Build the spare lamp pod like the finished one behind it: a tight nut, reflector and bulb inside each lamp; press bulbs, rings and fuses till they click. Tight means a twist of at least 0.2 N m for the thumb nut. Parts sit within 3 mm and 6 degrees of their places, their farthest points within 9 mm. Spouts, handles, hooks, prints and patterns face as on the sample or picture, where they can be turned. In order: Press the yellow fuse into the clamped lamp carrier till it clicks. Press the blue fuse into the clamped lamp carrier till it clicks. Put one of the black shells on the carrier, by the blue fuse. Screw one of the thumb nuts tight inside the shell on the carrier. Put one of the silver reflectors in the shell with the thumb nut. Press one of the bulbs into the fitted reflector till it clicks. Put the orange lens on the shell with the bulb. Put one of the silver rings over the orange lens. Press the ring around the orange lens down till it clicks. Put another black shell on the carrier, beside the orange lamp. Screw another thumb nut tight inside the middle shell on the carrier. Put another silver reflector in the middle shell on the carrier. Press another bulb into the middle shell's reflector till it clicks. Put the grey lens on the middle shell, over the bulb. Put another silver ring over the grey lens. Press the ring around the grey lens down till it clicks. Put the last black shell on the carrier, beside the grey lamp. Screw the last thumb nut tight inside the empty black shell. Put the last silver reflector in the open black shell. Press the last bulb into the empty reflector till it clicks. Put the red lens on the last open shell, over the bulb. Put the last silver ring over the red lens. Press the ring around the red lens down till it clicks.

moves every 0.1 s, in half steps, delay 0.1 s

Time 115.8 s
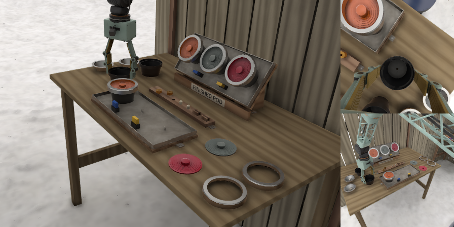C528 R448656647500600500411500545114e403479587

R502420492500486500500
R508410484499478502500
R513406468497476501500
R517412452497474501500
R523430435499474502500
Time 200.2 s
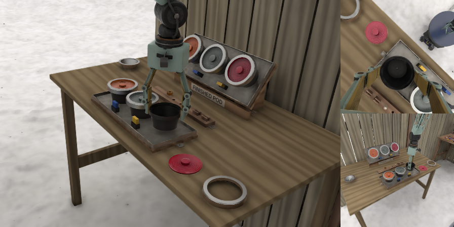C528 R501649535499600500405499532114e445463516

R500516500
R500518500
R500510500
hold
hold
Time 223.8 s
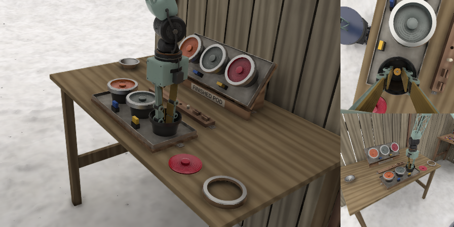C528 R501658535500600500561500579032e448469517

R500500500500422500500
R500500500500420500500
R500500500500420500500
R500500500500422500500
R500500500500422500500
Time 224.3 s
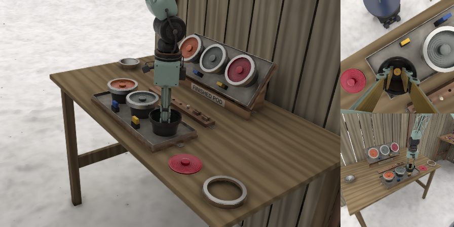C528 R501658535500600500489500599032e448469517

R500500500500422500500
R500500500500422500500
R500500500500422500500
R500500500500422500500
R500500500500420500500
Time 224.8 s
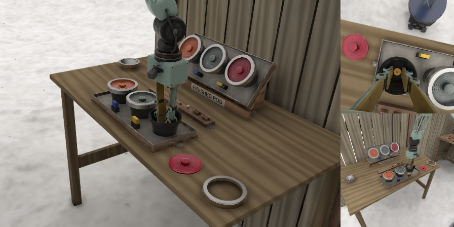C528 R501658535500600500424500565032e448469517

R500502500500420500500
R500502500500422500500
R500500500500422500500
R500498500500422500500
R500500500500422500500
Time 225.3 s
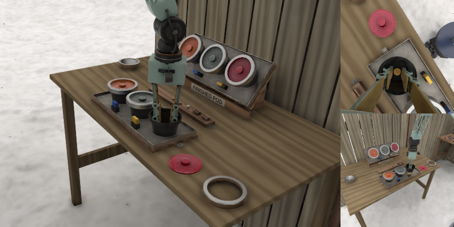C528 R501658535500600500400500494032e449469517

R500500500500422500500
R500500500500422500500
R500500500500420500500
R500500500500420500500
R500500500500422500500
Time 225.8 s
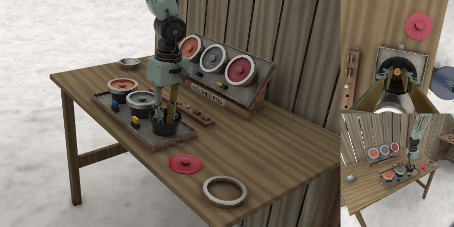C528 R501658535500600500432500426032e449470517

R500500500500422500500
R500500500500420500500
R500500500500422500500
R500500500500432500500
R500500500500462500500
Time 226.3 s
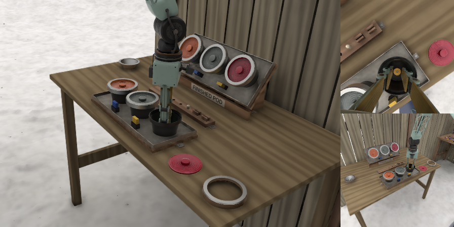C528 R501658535500600500499500400032e449470517

hold
R500500500500500500500
R500500500500500500485
hold
hold
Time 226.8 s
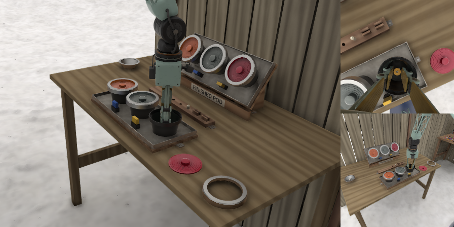C528 R501658535500600500504500400025e448469517

hold
hold
hold
R500500500500510500490
R500500500500542500500
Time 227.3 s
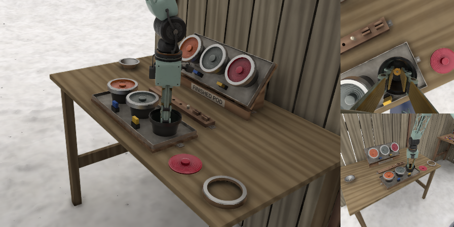C528 R501658535500600500501500400025e448469517

R500500500500568500500
R500500500500578500500
R500500500500578500500
R500500500500578500500
R500500500500580500500
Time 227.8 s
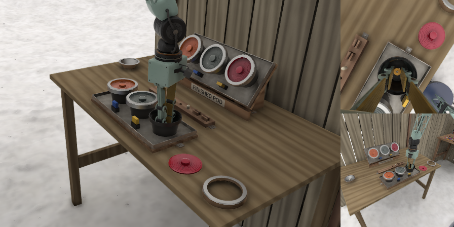C528 R501658535500600500435500424025e449470517

R500500500500580500500
R500500500500578500500
R500500500500578500500
R500500500500580500500
R500500500500580500500
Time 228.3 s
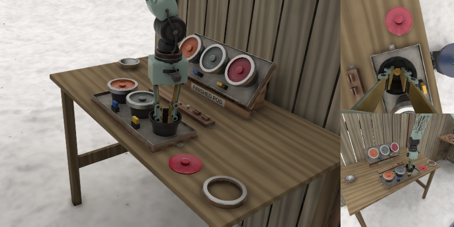C528 R501658535500600500400500491025e449469517

R500500500500578500500
R500500500500578500500
R500500500500580500500
R500500500500580500500
R500500500500578500500
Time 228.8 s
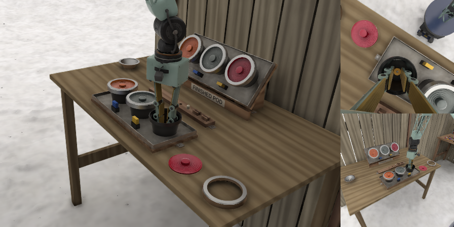C528 R501658535500600500422500562025e449469517

R500500500500578500500
R500500500500578500500
R500500500500578500500
R500500500500580500500
R500500500500580500500
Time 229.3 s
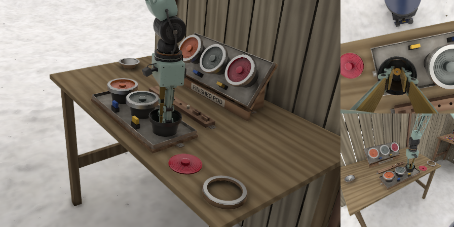C528 R501658535500600500486500599025e449469517

R500500500500578500500
R500500500500578500500
R500500500500580500500
R500500500500580500500
R500500500500578500500
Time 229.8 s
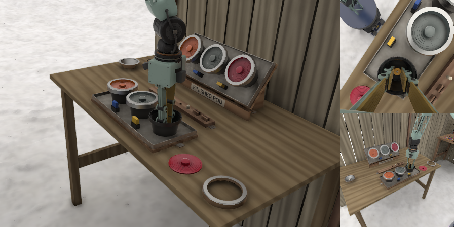C528 R501658535500600500559500581025e448469517

R500500500500578500500
R500500500500580500500
R500500500500580500500
R500500500500578500500
R500500500500578500500
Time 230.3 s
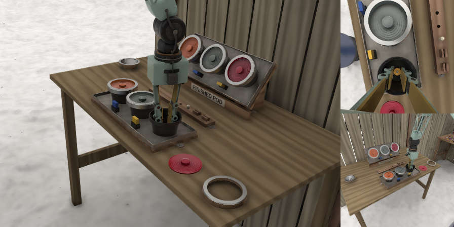C528 R501658535500600500598500518025e448470517

R500500500500578500500
R500500500500578500500
R500500500500580500500
R500500500500580500500
R500500500500578500500
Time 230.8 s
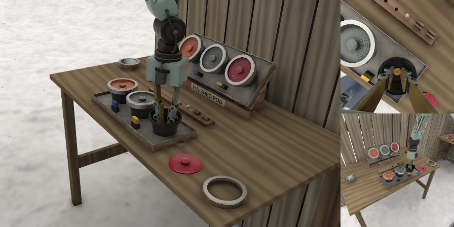C528 R501658535500600500583500445025e449470517

R500500500500578500500
R500500500500566500510
R500500500500536500507
hold
hold
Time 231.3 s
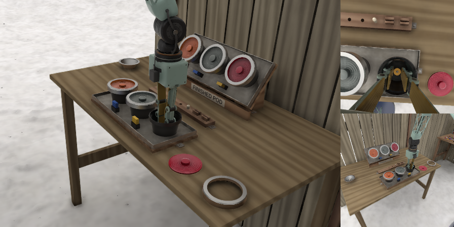C528 R501658535500600500552500415032e449470517

hold
hold
R500474500
R500446500
R497418501500498500500
R495410509500492500497
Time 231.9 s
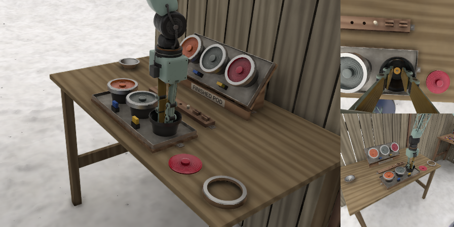C528 R501650535500600500552500414032e444461515

R484414535499480502500
R470432561499470502500
R462462582499466502500
R457482591499464502500
R454496596499464502500
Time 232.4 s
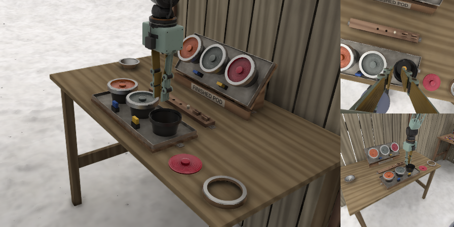C528 R494632549501600500570499429029e432450524

R452500597501466503500
R454500596501466503500
R455502597502466501500
R456502600503466502500
R457500598503464502500
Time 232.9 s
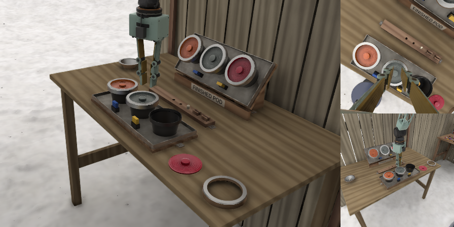C528 R481632576501600499590499456029e423451542

R460502597502464501500
R459502599502466501500
R460500600503466502500
R461500598503466502500
R463500599503466502500
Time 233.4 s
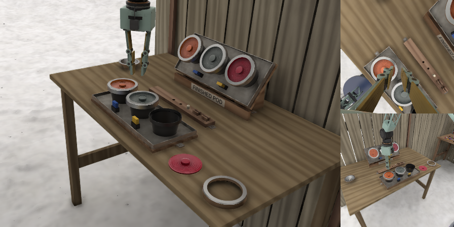C528 R469632603500600499599500489029e414455558

R467502601503466499500
R468502600503466499500
R467500601504466500500
R469500601503466502500
R473500603502464501500
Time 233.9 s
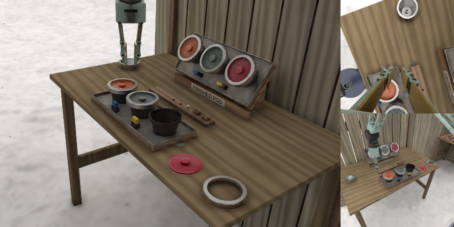C528 R460632631500600499598500522029e405462574

R476502605503466499500
R477502603504466500500
R482502603504466500500
R483502605504466500500
R488500608503466499500
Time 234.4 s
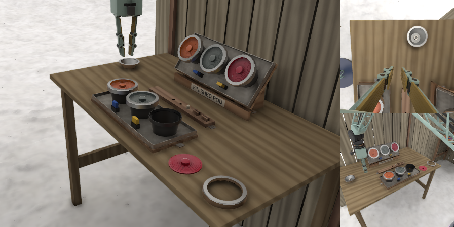C528 R453632660500600498585501553029e399475588

R494502606504466498500
R498504607505466499500
R502510604504466500500
R505528599504466500500
R505552587505466499500
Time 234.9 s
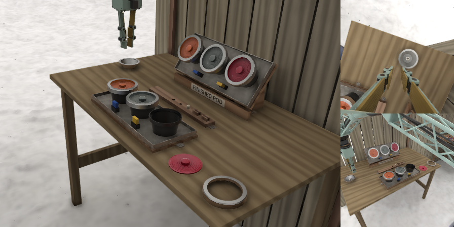C528 R452633689499600498563502578029e396500602

R505568561505468499500
R505574534505474499500
R503562514505486499500
R502542504
R502520501
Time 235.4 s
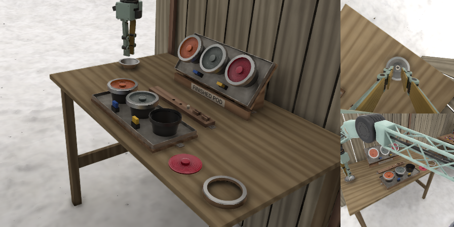C528 R452650700499600498544502590029e397521608

hold
hold
R501500498501500498500
hold
hold
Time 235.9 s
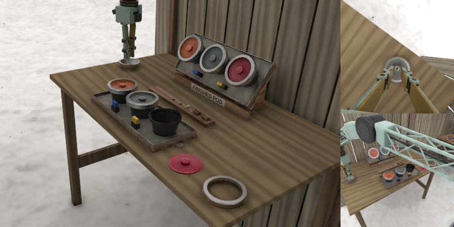C528 R453652700500600500544500590029e397520607

R500524500
R500550500
R500558500
R500544500
R500522500
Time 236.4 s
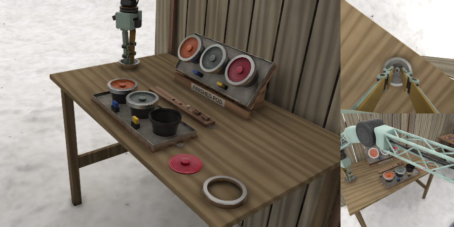C528 R453661700500600499544501590029e397528609

hold
hold
R500500500500500500490
R500500500500500500490
R500500500500500500490
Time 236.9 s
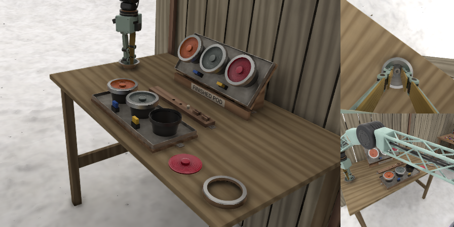C528 R453663700500600500544500590029e397529609

hold
R500500500500500500479
hold
hold
hold
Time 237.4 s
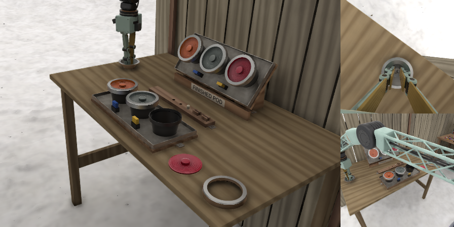C528 R453663700500600500544500590019e397528609

hold
hold
R500474500
R498444496
R486420480
R475420464
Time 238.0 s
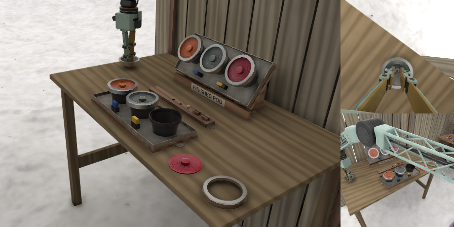C528 R452655699501600501544499590019e396516607

R463436445
R454454430
R451474414
R458482404
R472490396
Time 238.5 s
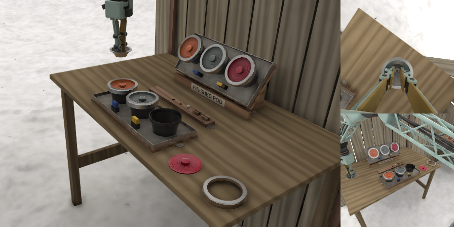C528 R441641681502600502544497590019e391483598

R488492392
R505492391
R516494388
R524496391
R529494394
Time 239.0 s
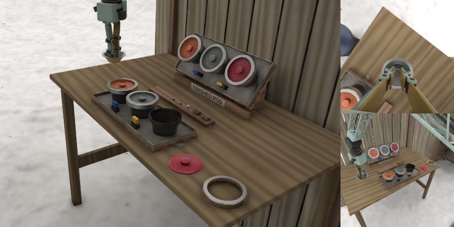C528 R441639651501600502544498590019e395465584

R536494395
R537496396
R542496397
R545496399
R547496400
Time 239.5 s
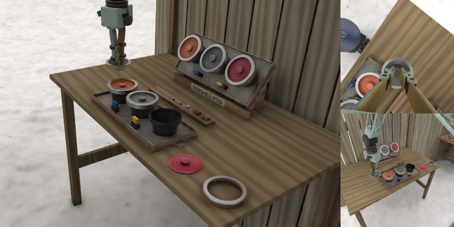C528 R450637623500600501544499590019e405457569

R550496399
R550496399
R550496402
R552496403
R554496404
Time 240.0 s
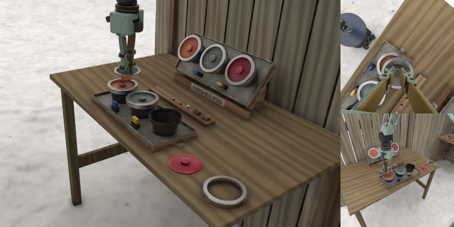C528 R464636596500600501544499590019e416452552

R555496405
R555496405
R555496405
R554496407
R557496406
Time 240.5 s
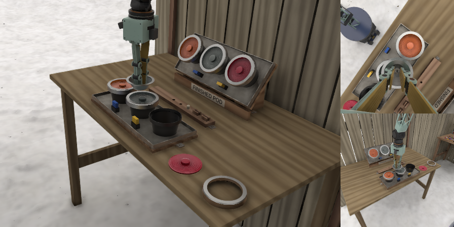C528 R479635569499600501544499590019e426450535

R559498407
R559498407
R558498409
R554506416
R547516426
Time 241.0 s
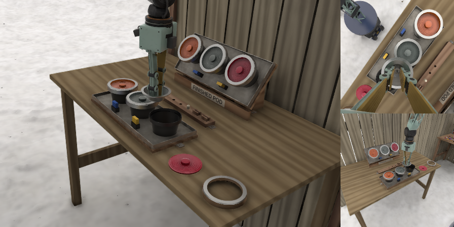C528 R495634544499600501544500590019e436452517

R532526451
R516530477
R503524495
hold
hold
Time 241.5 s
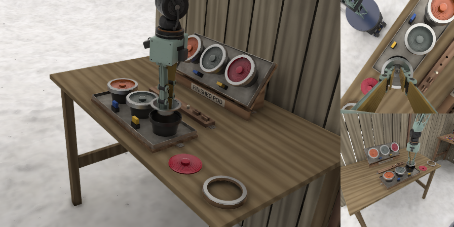C528 R501641534500600500544500590019e441456514

hold
R502520501
R502540501
R500552500
R498548499
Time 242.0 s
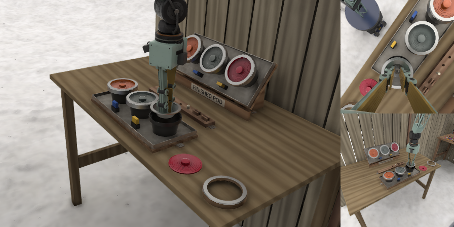C528 R501646535499600499544501590019e444462515

R500536500
R500522500
R500508500
R500502500
hold
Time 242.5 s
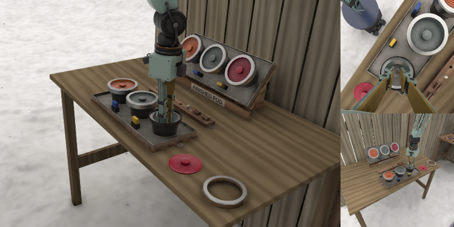C528 R501653535500600500544500590019e446465516

hold
R500502500500500500510
R500502500500500500508
hold
hold
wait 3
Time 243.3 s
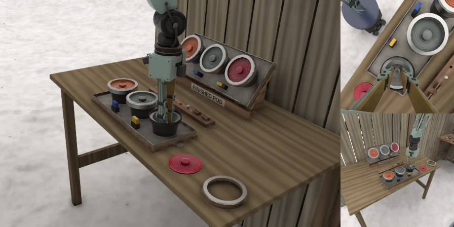C528 R501653535500600500544500590027e446466516

hold
R500474500
R502450504500498500494
R510440522500490500496
R521452543500480500500
R529472560499472502500
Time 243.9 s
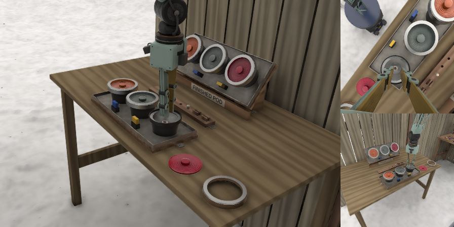C528 R503642539500600500537500593023e442459517

R536490571500466500500
R540504576502464501500
R539508575502464501500
R540508573501466498500
R537512574502466497500
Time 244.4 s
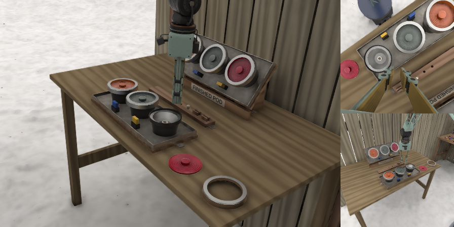C528 R513642559499600499504501600023e443468528

R537514574502464497500
R538520572504464498500
R534526567504466498500
R530530558504470498500
R519532537502482497500
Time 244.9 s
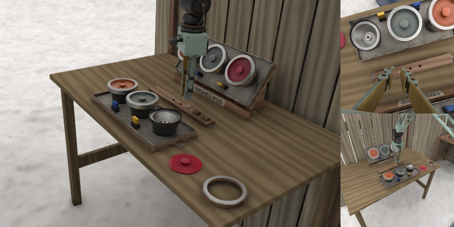C528 R522647578499600499472501596023e446483539

R508532517
R502518504
hold
R499500497
hold
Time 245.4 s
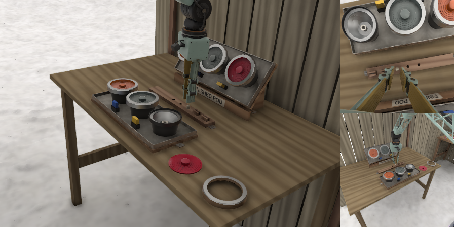C528 R523651580500600499469501595023e447486540

hold
hold
R500520500
R500540500
R500544500
R500530500
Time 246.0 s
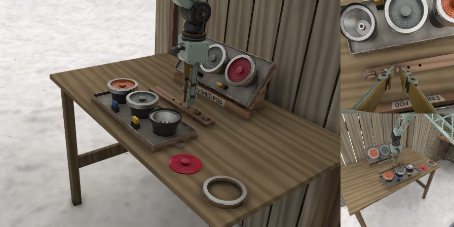C528 R523657580500600499470500595023e449491541

R500516500
hold
hold
R500500500500500500476
hold
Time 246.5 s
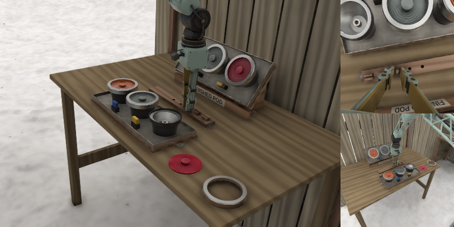C528 R524660580500600500470500595023e449492541

hold
hold
hold
hold
hold
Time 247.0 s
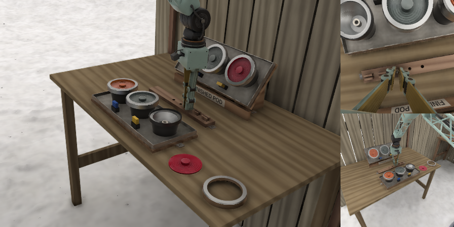C528 R524660580500600500470500595011e449493541

hold
R500496500
R500492500
R500488500
R500484500
R500480500
R500478500
R500476500
R500474500
hold
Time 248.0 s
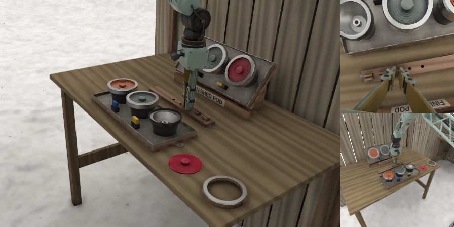C528 R524660580500600500470500595011e449492541

hold
hold
hold
hold
R500498500
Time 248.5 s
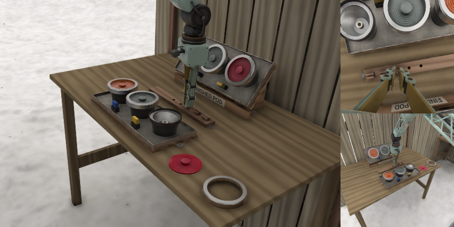C528 R524657580500600500470500595011e449490541

hold
R500498500
hold
hold
R497478493
R492456483
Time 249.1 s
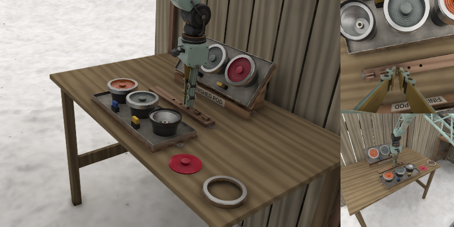C528 R523655580500600500470500595011e448488540

R479444461
R467452438
R461458422
R457462417
R458470416
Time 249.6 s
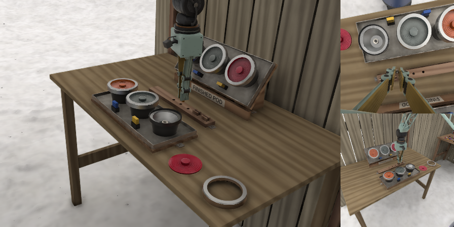C528 R515642563502600501470500595011e443469530

R456474415
R457476413
R456480415
R461490422
R468502436
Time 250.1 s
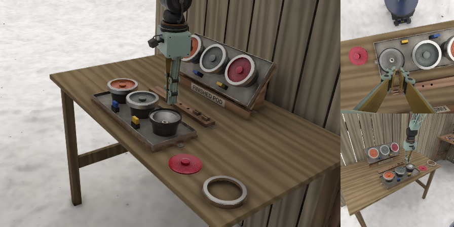C528 R503636540502600501470499595011e439455516

R479518461
R492524486
R499518497
hold
hold
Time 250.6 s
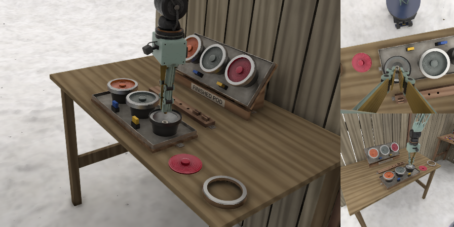C528 R501640535500600500470500595011e441456514

hold
hold
hold
R500522500
R500542500
R500544500
